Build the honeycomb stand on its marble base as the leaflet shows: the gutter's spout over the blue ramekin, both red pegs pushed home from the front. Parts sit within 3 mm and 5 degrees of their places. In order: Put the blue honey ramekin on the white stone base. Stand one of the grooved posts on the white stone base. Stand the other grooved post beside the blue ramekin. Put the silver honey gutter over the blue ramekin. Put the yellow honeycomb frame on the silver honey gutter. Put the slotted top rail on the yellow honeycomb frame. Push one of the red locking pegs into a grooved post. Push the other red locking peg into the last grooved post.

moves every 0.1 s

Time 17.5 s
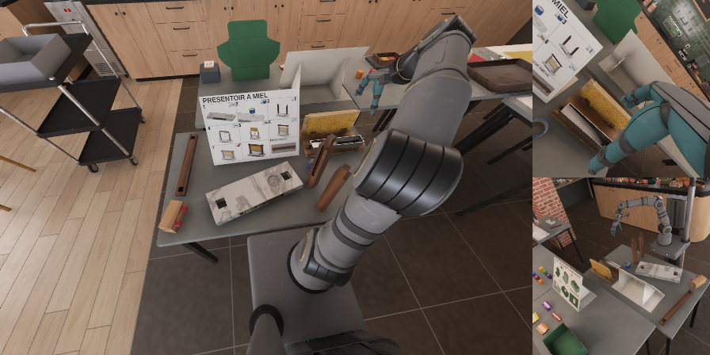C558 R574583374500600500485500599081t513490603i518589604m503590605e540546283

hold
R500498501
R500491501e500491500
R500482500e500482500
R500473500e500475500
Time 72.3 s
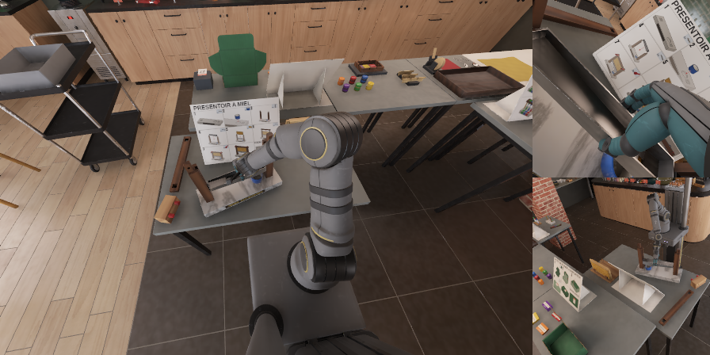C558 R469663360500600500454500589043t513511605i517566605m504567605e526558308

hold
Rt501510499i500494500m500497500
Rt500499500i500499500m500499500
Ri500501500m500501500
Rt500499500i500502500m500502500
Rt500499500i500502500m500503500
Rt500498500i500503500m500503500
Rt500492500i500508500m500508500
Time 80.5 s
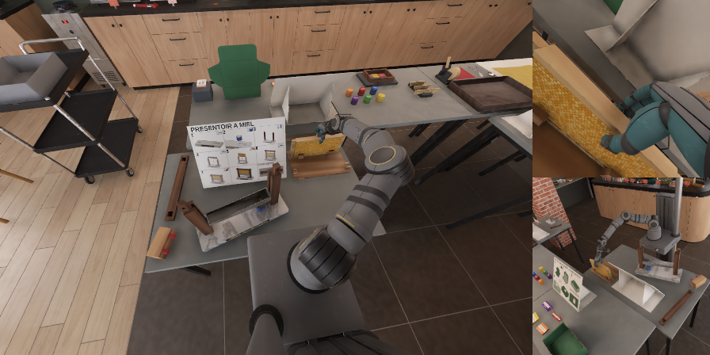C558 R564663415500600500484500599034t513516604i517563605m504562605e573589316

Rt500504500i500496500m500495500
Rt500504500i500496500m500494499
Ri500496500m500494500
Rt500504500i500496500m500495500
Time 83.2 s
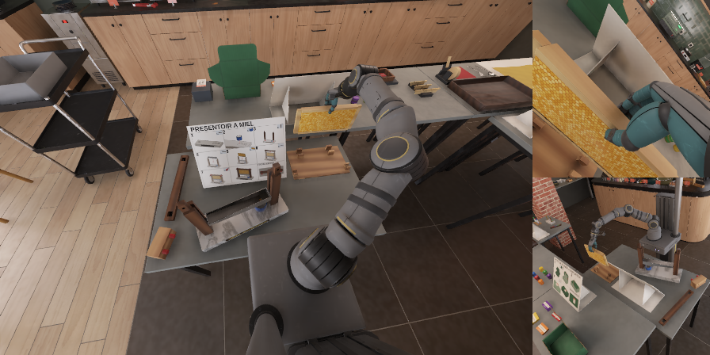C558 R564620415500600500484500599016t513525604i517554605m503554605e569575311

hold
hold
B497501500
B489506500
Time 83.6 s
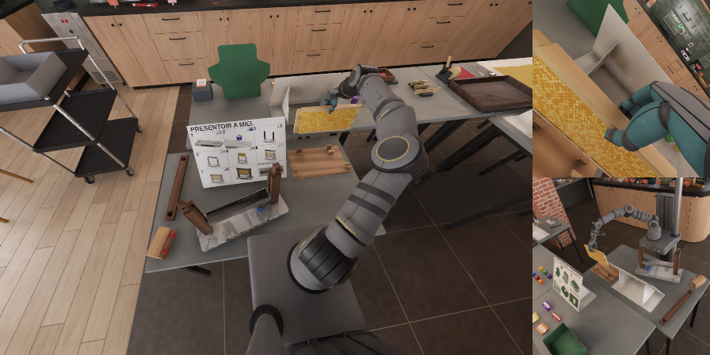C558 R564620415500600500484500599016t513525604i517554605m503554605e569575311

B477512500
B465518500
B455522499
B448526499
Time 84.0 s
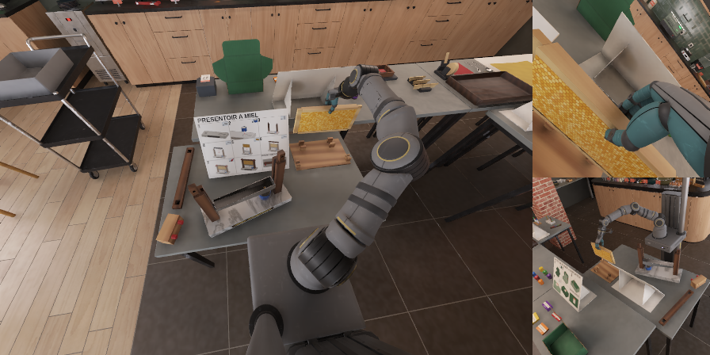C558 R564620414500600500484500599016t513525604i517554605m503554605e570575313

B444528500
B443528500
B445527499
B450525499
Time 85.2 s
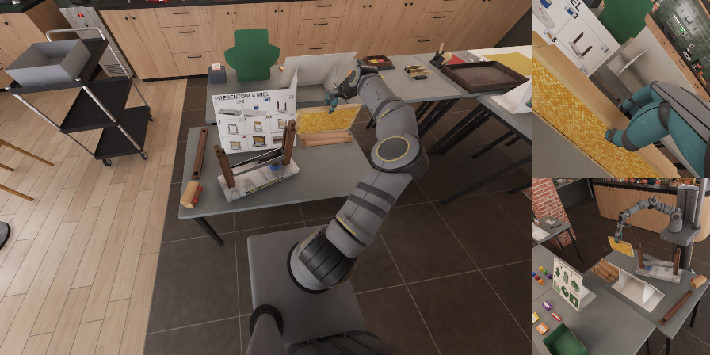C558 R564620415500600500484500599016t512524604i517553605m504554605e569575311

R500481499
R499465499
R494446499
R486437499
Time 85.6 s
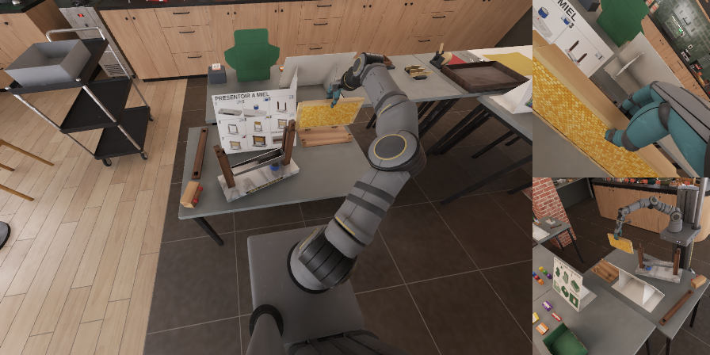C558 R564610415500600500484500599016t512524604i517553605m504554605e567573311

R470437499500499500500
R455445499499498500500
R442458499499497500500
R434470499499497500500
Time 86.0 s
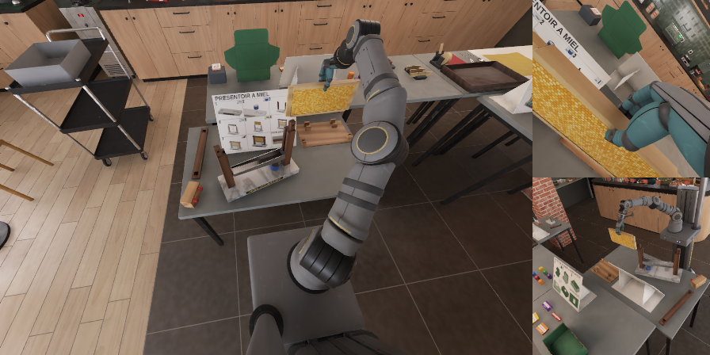C558 R549593415500600499482501598016t512524604i517553605m504554605e557570315

R430479497499497500500
R428483493499496500500
R429484486499495500500e480489497
R431484478498493501500
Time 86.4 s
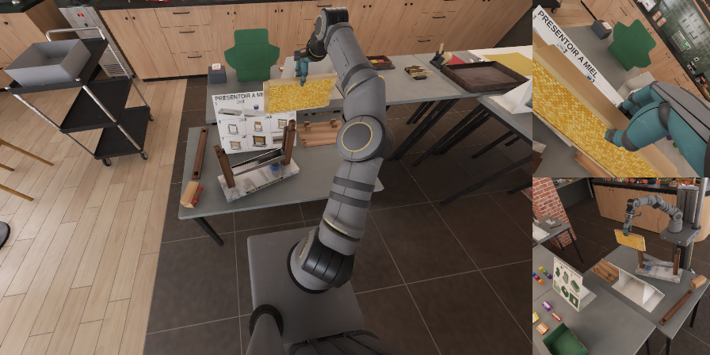C558 R526588412500600498478502597016t512524604i517553605m504554605e549567315

R435483469497492501500
R439483461497491500500
R444484454497490500500
R449484448497489500500
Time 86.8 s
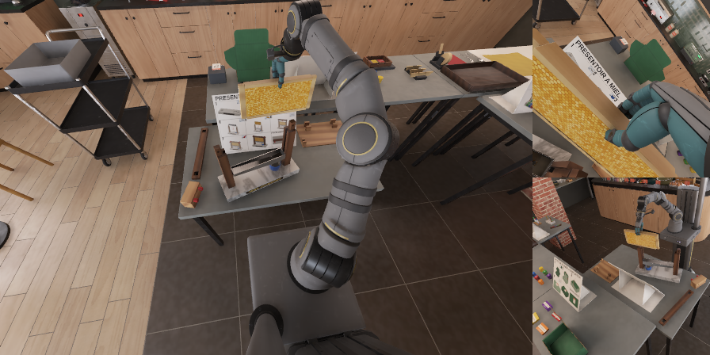C558 R506584400500600495468505595016t512524604i517553605m504554605e545561310

R453485445496488500500
R455488445496488500500
R462502453496490500500e499486476
R472517464497492500500
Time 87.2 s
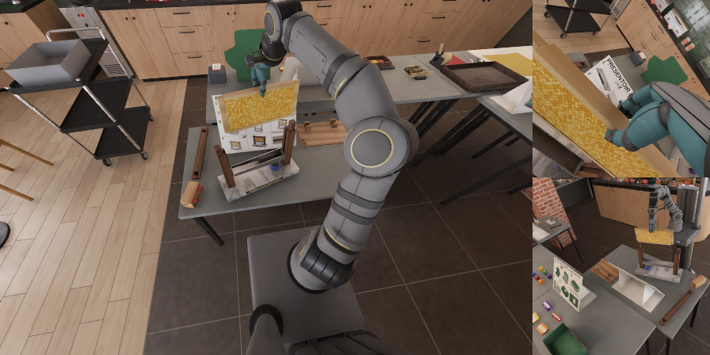C558 R492582383501600492456508590016t512524604i517553605m504554605e544553300

R484528479
R493530490t503523491m500488494
R498521496
R501510499
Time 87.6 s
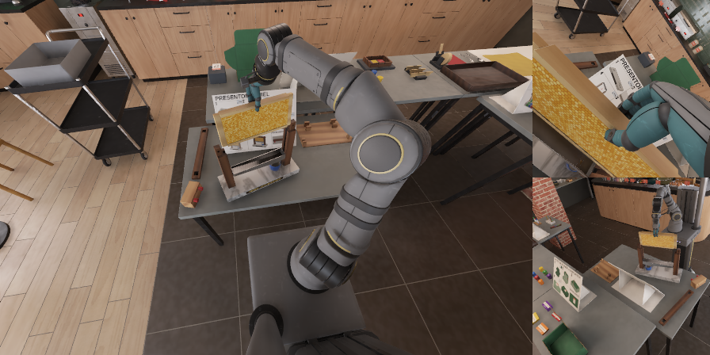C558 R489592379502600490454509588016t513524604i517553605m504553605e545552296

hold
hold
hold
hold
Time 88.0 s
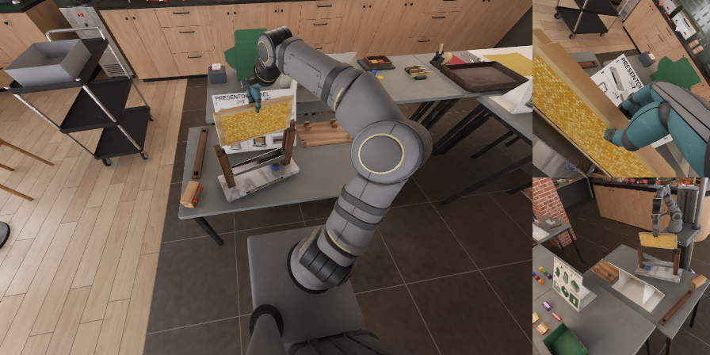C558 R489592379501600490454509588016t513524604i517553605m504553605e546552296

hold
hold
R501497499
hold
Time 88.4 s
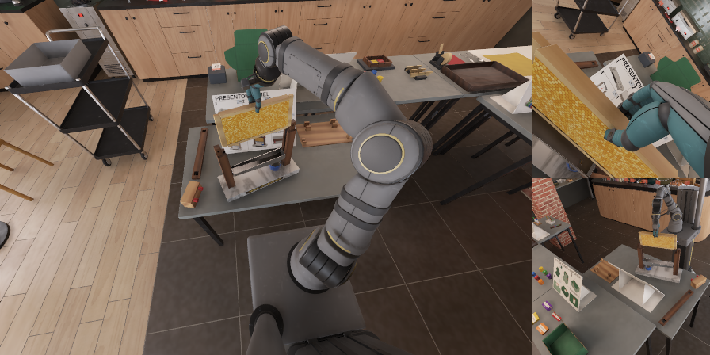C558 R489592379501600490454509588016t513524604i517553605m504553605e546552296

hold
hold
R501497501498500499500
R501499502
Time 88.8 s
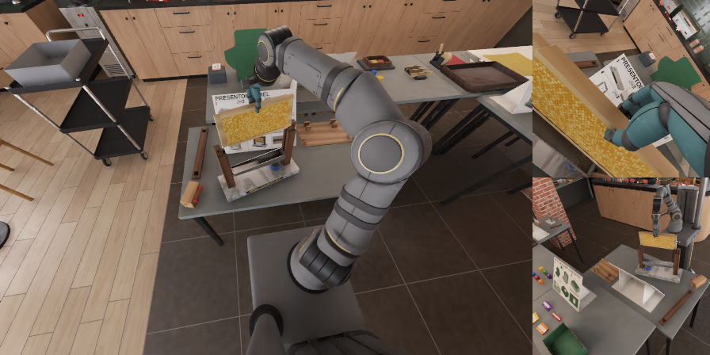C558 R489592379502599490454510588016t513524604i517553605m504553605e546552296

R500506502
R499512500499500500500
R498514499
R498512498
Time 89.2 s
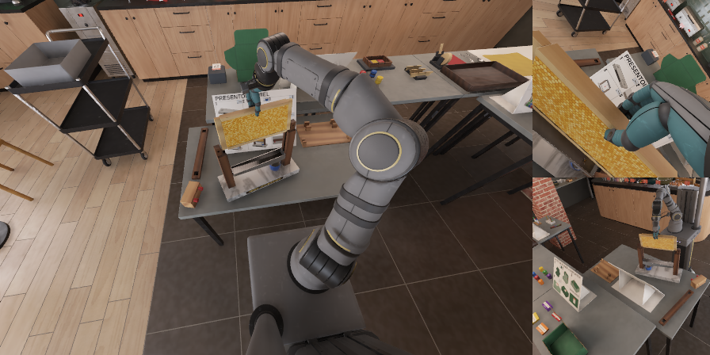C558 R488597379502599488454511588016t513524604i517553605m504553605e546552298

R499507499
R499503499
R499499501
R498498504
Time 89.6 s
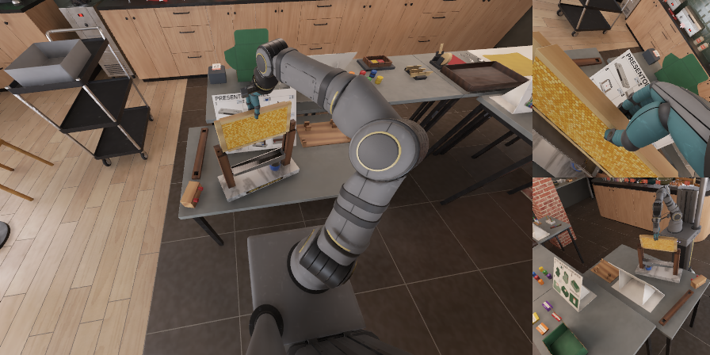C558 R488599379502599488454511588016t513524604i517553605m504553605e546553298

R498497506t501523491i500487496m500489495
R498498507
R499499506499499501500
R500499505
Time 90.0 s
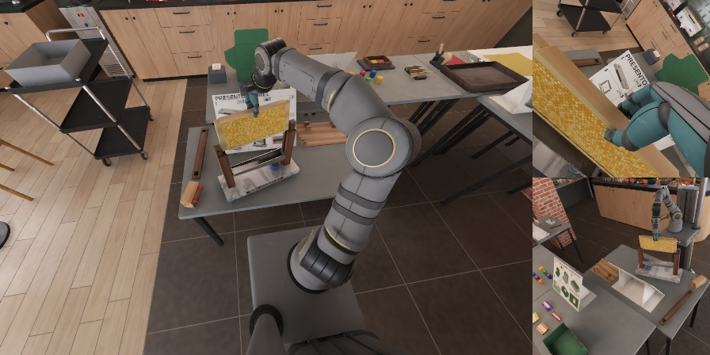C558 R487599381502599488453512588016t513524604i518553605m503553605e545554300

R503500503500499502500
R506500499501499502500
R509500496
R509499495501499500500
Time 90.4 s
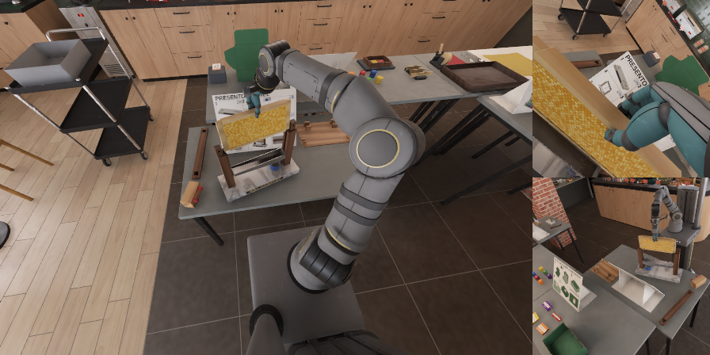C558 R488599381500599489452510587016t513524604i518553605m503553605e546554300

R507499496
hold
hold
hold
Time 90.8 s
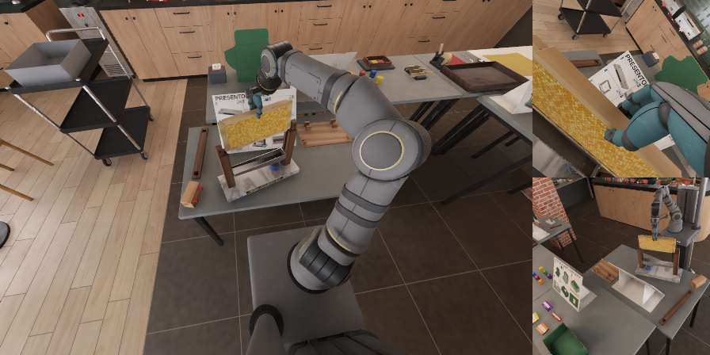C558 R490599381500599489452509587016t513524604i518553605m503553605e547553298

R502492500
R502486500500500500500
R502483498502500501500
R501485496504500502500
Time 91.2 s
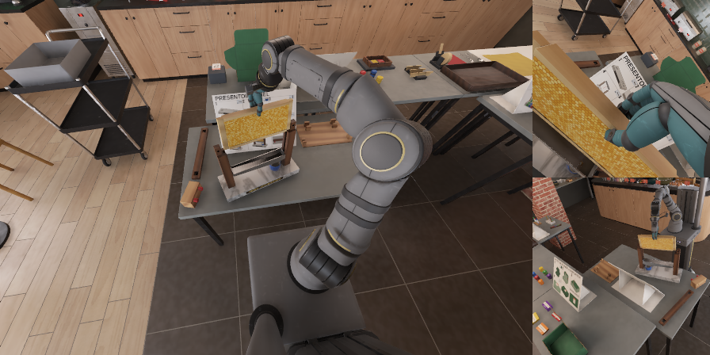C558 R490596380500600490452508587016t512524604i518553605m503553605e547553297

R502489494505501503500
R502492494506501504500e505494483
R503493494506501504500
R503494494507501504500
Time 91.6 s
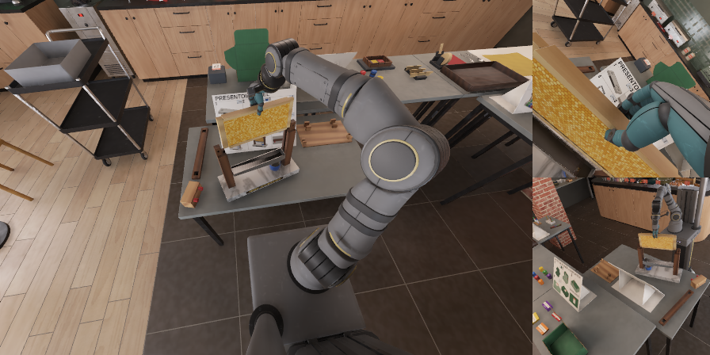C558 R490594379496600497452501588016t512524604i518553605m503553605e548551292

R503493494506501504500
R502494493506501504500
R502494494506501504500
R502495494506500503500
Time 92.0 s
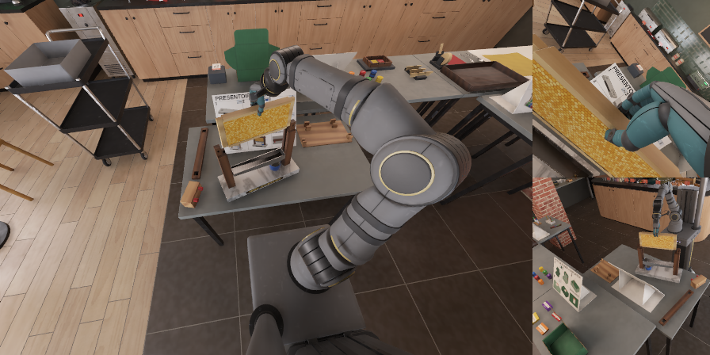C558 R491593377491600504454492588016t512524604i518553605m503553605e549549286

R502495496505500502500
hold
hold
hold
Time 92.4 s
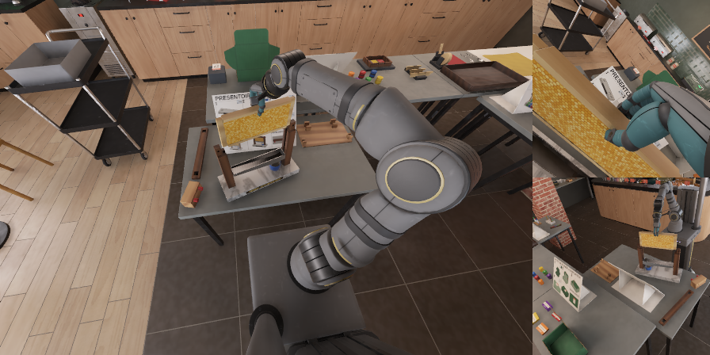C558 R491593376490599508454489588016t512524604i518553605m503553605e550548283

hold
R501497500501501502500
R501496500502501503500
R501495500502502504500
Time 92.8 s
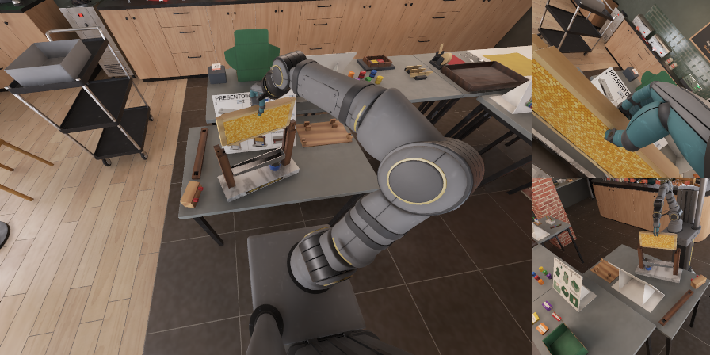C558 R491593376488599509455487588016t512524604i518553605m503553605e550548283

R500496499502501503500
R500503499502501503500
R498511498
R498515499
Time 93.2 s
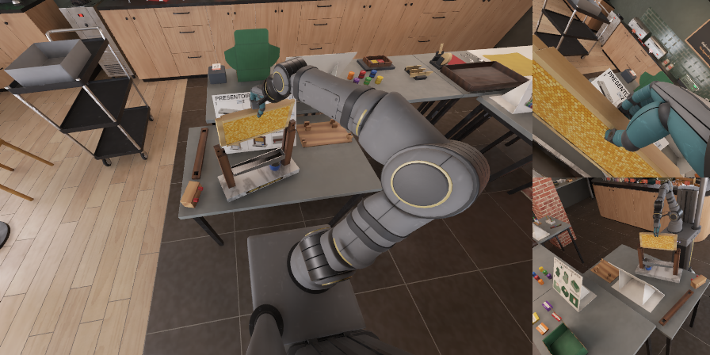C558 R490594376486598511456484588016t512524604i518553605m503553605e551548282

R498512499
R499507499
R500503499
R501500497
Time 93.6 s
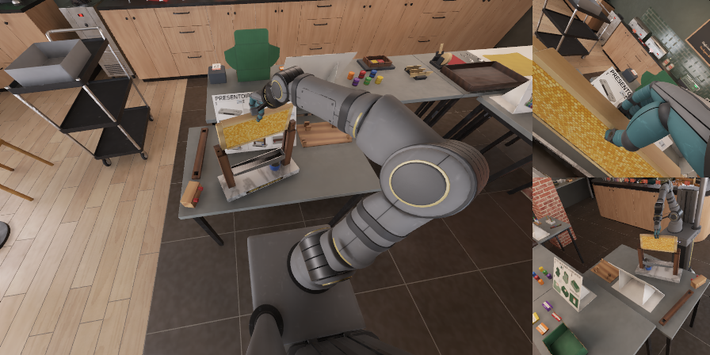C558 R490598376485598511456484588016t512524604i518553605m503553605e551548282

R503498495
R504497492
R506498491
R506499492499500501500
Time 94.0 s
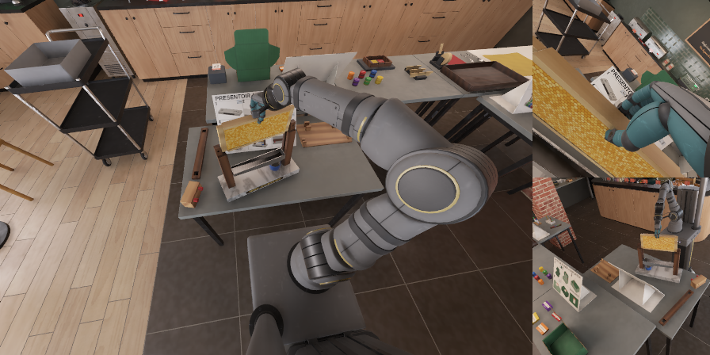C558 R491599373485598511456484588016t512524604i518553605m503553605e552548280

R506499494499501501500
R505500499498501501500
R503501505498502500500
R502500510
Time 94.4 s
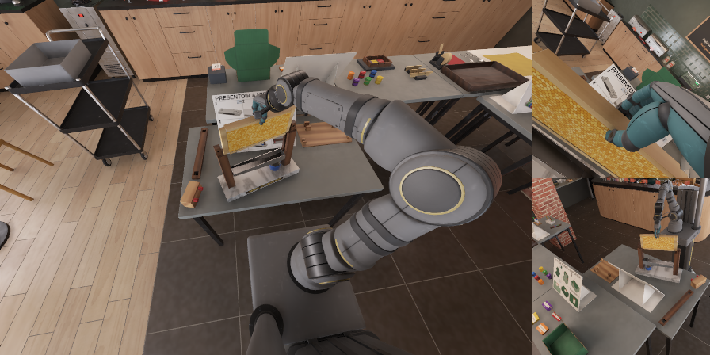C558 R492600373485598509457485589016t511524604i518553605m503554605e553549280

R501500511499502499500
R501498508
hold
R501497502
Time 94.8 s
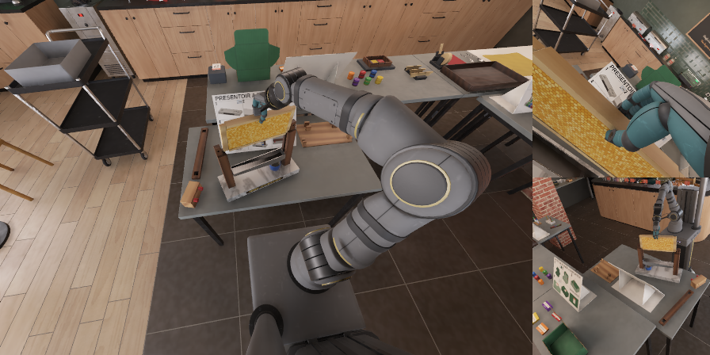C558 R492600376486599509458486590016t511524604i518553605m503554605e551548282

hold
hold
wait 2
R500498499502501499500t504523492i499487495
R499499499504501498500
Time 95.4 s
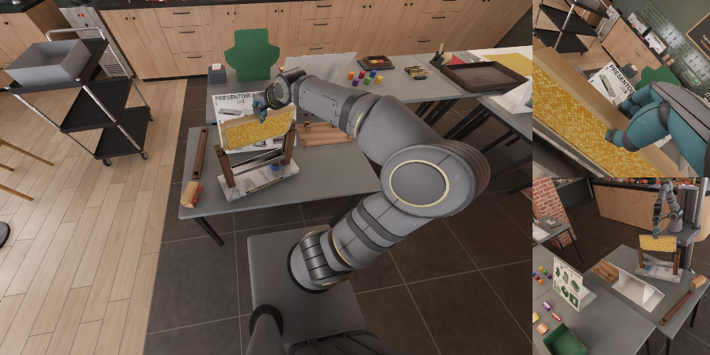C558 R492600376486599509459486590016t512524604i518553605m503553605e551548282

R499499498505502497500
R499499499504502497500
R499499499503502497500
R500500500502501497500
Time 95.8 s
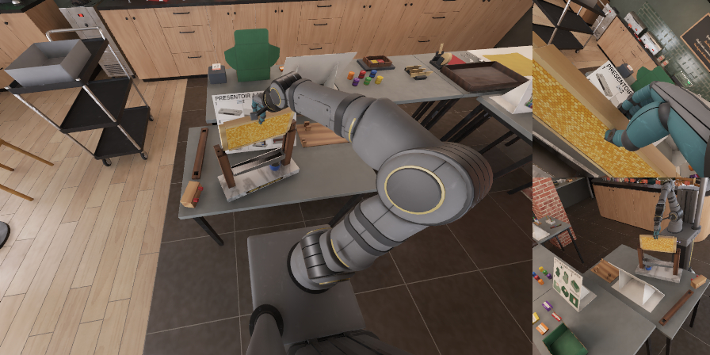C558 R492600376490598514460483590016t512524604i517553605m503553605e548547279

R501499499502499498500
R503498498501498499500
R504498496501497500500
R504498496500496500500
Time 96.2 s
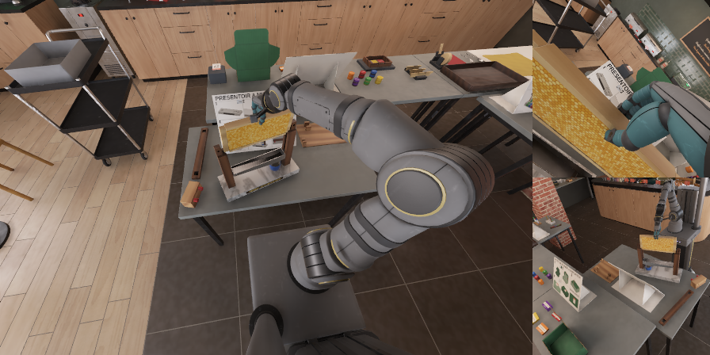C558 R492601375491598515458482589016t512524604i517553605m503553605e549547279

R502499496499496499500
R500500497498497498500
R499500499498498498500
hold
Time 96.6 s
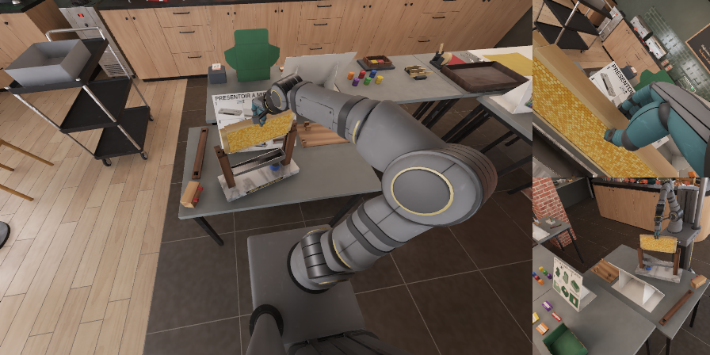C558 R492602374492599513454484588016t513524604i517553605m503553605e550548279

hold
hold
hold
R497499504496500497500
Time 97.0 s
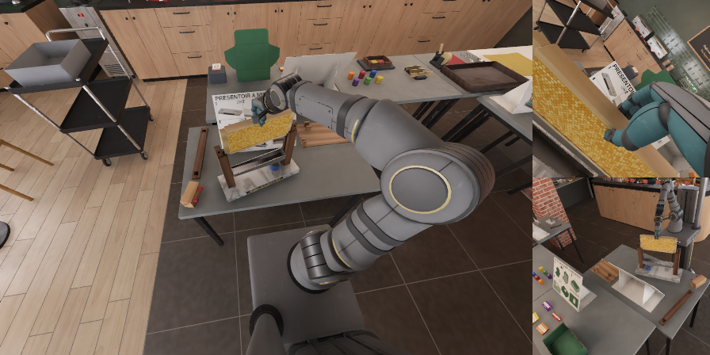C558 R492602374492599513454485587016t513524604i517553605m503553605e550548280

R493501509493499494500
R490502511492499494500
R491504510493500495500e481500518
R495510506
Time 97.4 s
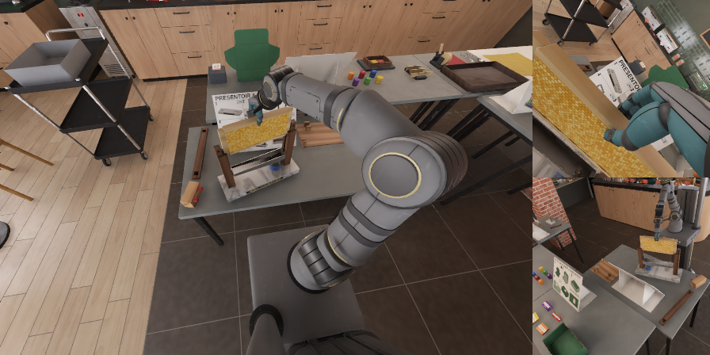C558 R490603376498600505453495588016t513524604i517553605m503553605e545548285

R498518502
R500527500
R501534500
R501540500t501523491
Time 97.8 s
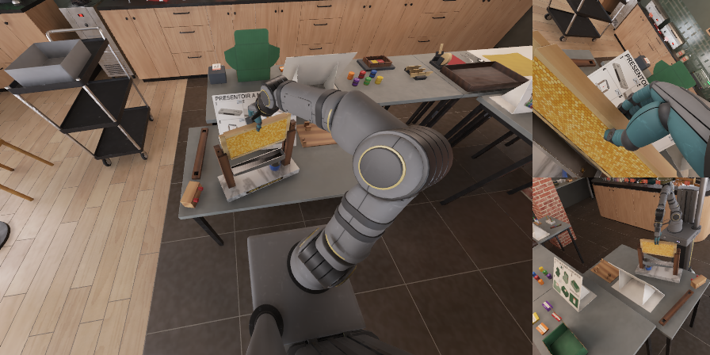C558 R489612377499600503453497588016t513524604i517553605m503553605e543548288

R500542500
R500540500
R500534500
R500526500
